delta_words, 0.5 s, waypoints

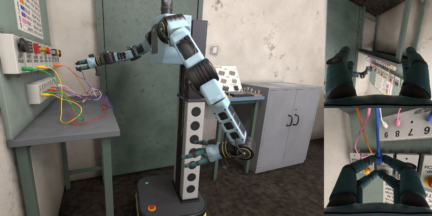R -548 36 1244, -96 26 8, -9 -1 -100, 8, tips 19 -10 129, 19 14 130, -19 5 128, -19 -5 128. L 140 378 732, -76 39 52, -52 12 -85, 112, tips 19 66 131, 19 -66 131, -19 -66 131, -19 66 131. Base. Camera 1101, 1 24 97, 100 -2 0

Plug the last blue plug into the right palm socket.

R left 7 up 13 away 33 tipnear 1 cw 7 tipright 2 close 8t500523487i500465477m500471478r500529479 Lt500500500r500500500 B500500500
